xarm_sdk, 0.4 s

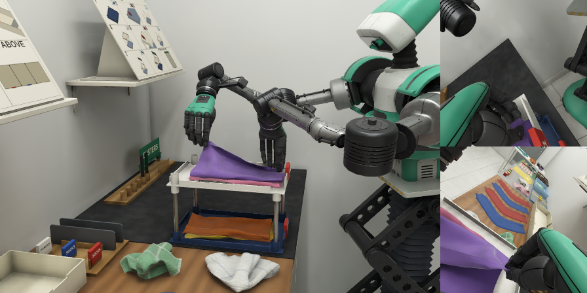R 583 -14 260, 4 12 -99, 28 95 13, 0, tips 12 43 125, 19 52 126, 5 49 125, -13 47 122, -28 49 109. L 375 11 193, -4 4 -100, 27 96 3, 11, tips 15 -35 124, 21 -61 125, 4 -61 125, -13 -59 122, -28 -61 109. Base. Camera 604 1191 556, -5 -97 -25, -100 5 0
right.set_servo_cartesian([583.1, -14.0, 260.4, 172.6, 0.1, 163.6])
right.set_gripper_position(0)
right.move_thumb(12.4, 43.1, 124.6)
right.move_index(18.8, 51.9, 125.9)
right.move_middle(4.5, 49.2, 124.6)
right.move_ring(-12.9, 46.8, 121.7)
right.move_little(-27.8, 48.7, 109.4)
left.set_servo_cartesian([375.4, 11.4, 192.9, 178.1, -2.6, 164.5])
left.set_gripper_position(96)
left.move_thumb(15.1, -35.5, 124.0)
left.move_index(20.9, -61.2, 125.4)
left.move_middle(4.2, -61.4, 125.3)
left.move_ring(-12.5, -59.1, 121.9)
left.move_little(-27.7, -61.0, 109.3)
base.move(0.0, 0.0, 0.0)

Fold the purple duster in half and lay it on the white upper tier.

right.move_thumb(17.4, 64.5, 116.1)
right.move_index(19.3, 37.3, 120.1)
right.move_middle(4.8, 45.0, 122.5)
right.move_ring(-12.9, 46.7, 121.7)
right.move_little(-27.7, 48.7, 109.4)
left.set_servo_cartesian([373.8, 8.1, 193.4, 178.2, -2.6, 164.5])
left.set_gripper_position(0)
left.move_thumb(15.3, -42.1, 124.5)
left.move_index(20.9, -53.3, 125.4)
left.move_middle(4.2, -53.2, 125.3)
left.move_ring(-12.6, -49.9, 122.0)
left.move_little(-27.9, -53.1, 109.3)
